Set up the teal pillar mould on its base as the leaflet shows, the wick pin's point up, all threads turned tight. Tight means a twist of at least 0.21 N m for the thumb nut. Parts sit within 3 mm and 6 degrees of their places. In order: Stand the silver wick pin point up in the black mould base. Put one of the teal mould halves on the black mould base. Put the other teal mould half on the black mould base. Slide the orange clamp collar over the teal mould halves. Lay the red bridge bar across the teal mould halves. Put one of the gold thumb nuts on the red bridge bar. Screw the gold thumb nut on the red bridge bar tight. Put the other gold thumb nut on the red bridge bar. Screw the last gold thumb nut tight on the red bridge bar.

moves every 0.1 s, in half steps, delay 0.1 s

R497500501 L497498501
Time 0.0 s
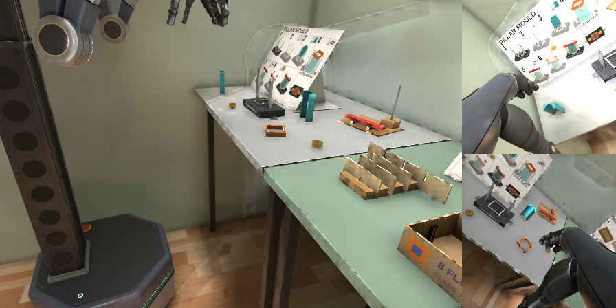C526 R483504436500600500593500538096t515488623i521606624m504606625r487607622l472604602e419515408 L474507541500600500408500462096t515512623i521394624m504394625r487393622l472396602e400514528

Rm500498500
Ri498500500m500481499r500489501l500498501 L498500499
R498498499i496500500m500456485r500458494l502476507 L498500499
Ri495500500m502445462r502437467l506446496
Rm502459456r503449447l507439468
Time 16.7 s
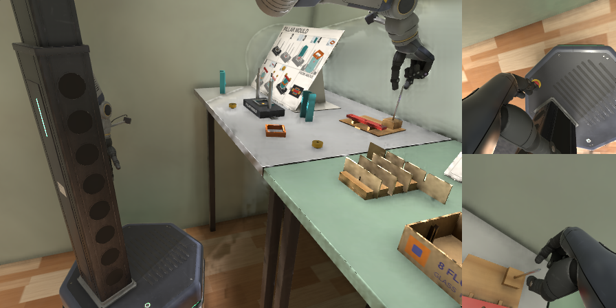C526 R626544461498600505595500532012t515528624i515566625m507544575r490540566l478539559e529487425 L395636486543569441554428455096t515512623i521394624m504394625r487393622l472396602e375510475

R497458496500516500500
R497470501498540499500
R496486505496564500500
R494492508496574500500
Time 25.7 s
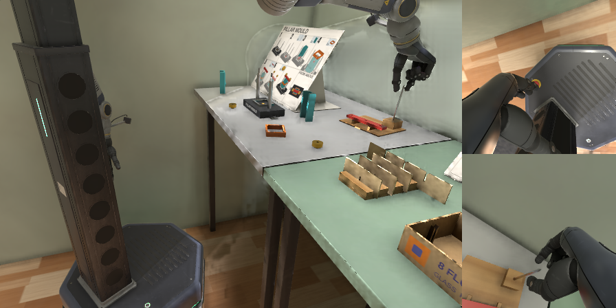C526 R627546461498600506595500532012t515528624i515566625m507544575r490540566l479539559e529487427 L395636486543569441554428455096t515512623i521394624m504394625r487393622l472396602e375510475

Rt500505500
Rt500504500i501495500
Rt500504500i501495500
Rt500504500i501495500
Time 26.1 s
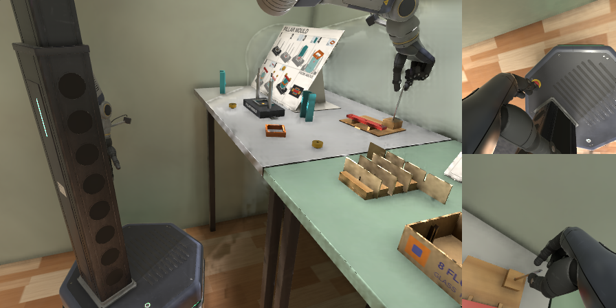C526 R627546461498600505595500532005t515533624i515561625m507544575r490540566l479539559e529487427 L395636486543569441554428455096t515512623i521394624m504394625r487393622l472396602e375510475

Rt500504500i501495500
Rt500504500i500495500
Rt500504500i500495500
Rt500504500i500496500
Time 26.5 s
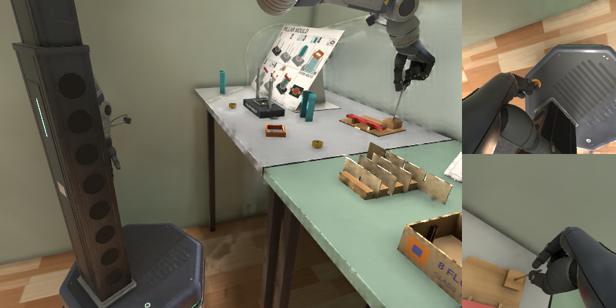C526 R627546461498600506595500532000t515538624i517555626m507544575r490540566l479539559e529487427 L395636486543569441554428455096t515512623i521394624m504394625r487393622l472396602e375510475

Rt500504500
Rt500503499i501495498m500500499r500501499
Rt500503499m500500497r500501498l500500498
Rt500504499i501496499
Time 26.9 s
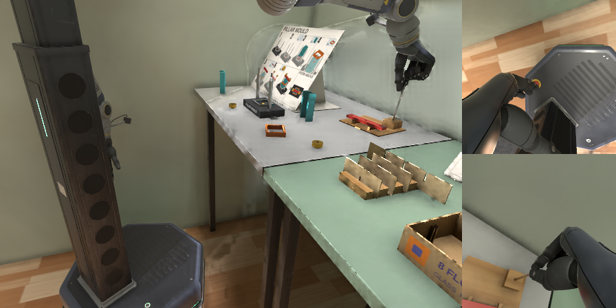C526 R627546461498600506595500532000t515541625i517551625m507544574r490540566l479539559e529487427 L395636486543569441554428455096t515512623i521394624m504394625r487393622l472396602e375510475

Rt500504499i500501500m500500499l500500499
Rt500504499
Rt500500499i499504501m500500501r500500501l500500501
R497496501t500493500i498511501m500500502
Rt500489500i498516501r500500502l500500501
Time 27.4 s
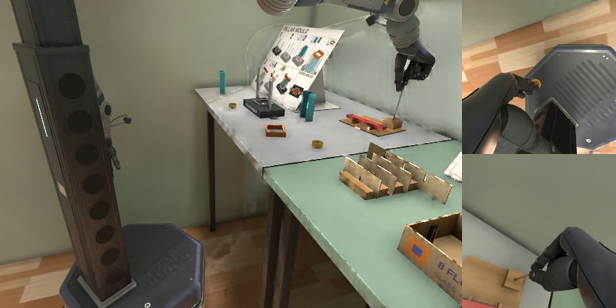C526 R627546461498600506595500532000t515538625i517550625m507544572r490541564l478539558e529487427 L395636486543569441554428455096t515512623i521394624m504394625r487393622l472396602e375510475

Rt500490500i498517501
Ri499509498
Rl501500501
Ri500500499
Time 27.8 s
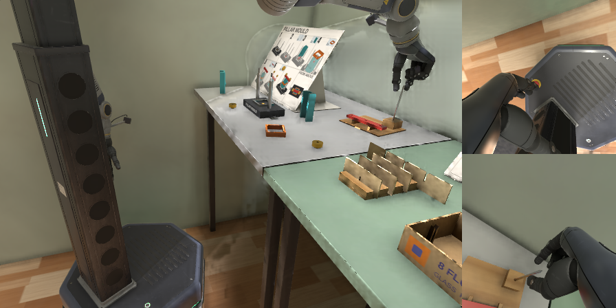C526 R627546461498600506595500532012t515528625i515566626m507544574r491541566l478539559e529487427 L395636486543569441554428455096t515512623i521394624m504394625r487393622l472396602e375510475

hold
hold
R498496499
R498482499
R496468498500502500500
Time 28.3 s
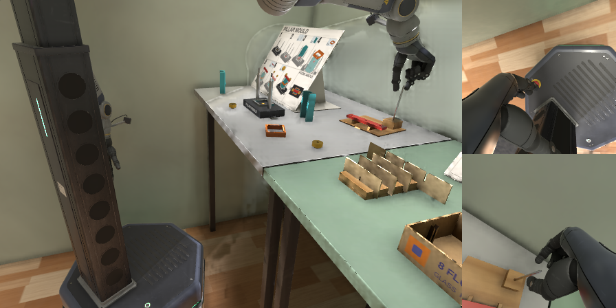C526 R627545461498600506595500532013t515527625i515566625m507544574r491541566l479539560e529487427 L395636486543569441554428455096t515512623i521394624m504394625r487393622l472396602e375510475

R497458496500506500500
R496458498498516499500
R494470499496540498500
R490486502496564500500e498506510
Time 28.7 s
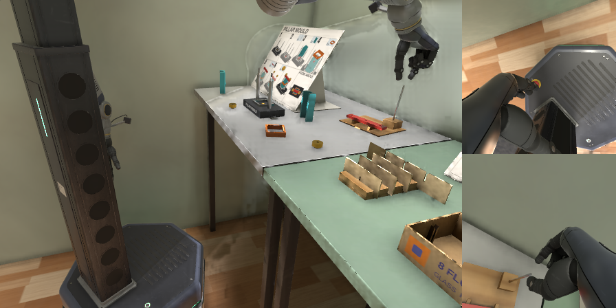C526 R627537461499600505598500522013t515527625i515566625m507544574r491541566l479539560e529487425 L395636486543569441554428455096t515512623i521394624m504394625r487393622l472396602e375510475

R490492507496574500500
R493490506496578500500
R494490504495570502500
R493492501495558502500
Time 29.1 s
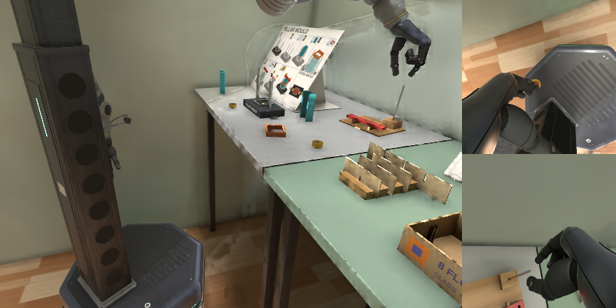C526 R626536462500600502595500467013t515527625i515566625m507544574r491541566l479539560e530487430 L395636486543569441554428455096t515512623i521394624m504394625r487393622l472396602e375510475

R495494502496536500500
hold
hold
hold
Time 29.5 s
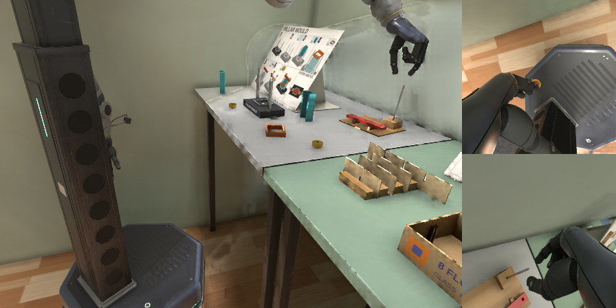C526 R625535462500600500585500448013t515527625i515566625m507544574r491541566l479539560e532483438 L395636486543569441554428455096t515512623i521394624m504394625r487393622l472396602e375510475

R499500497503472499500
R500504496505444498500
R502508490505428498500
R502508490507422499500e486512449
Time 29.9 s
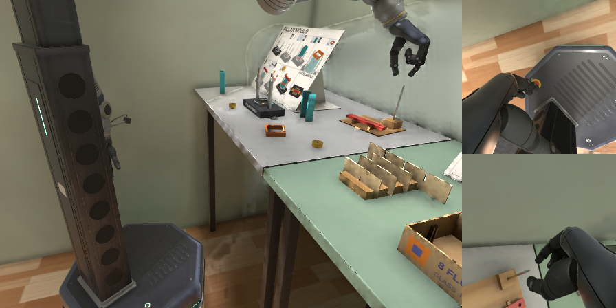C526 R626536461500600502596500473013t515527625i515566625m507544574r491541566l479539560e530487432 L395636486543569441554428455096t515512623i521394624m504394625r487393622l472396602e375510475

R503508493506422501500e497496459
R503508493506430501500
R502518496505454498500
R500530500503478499500
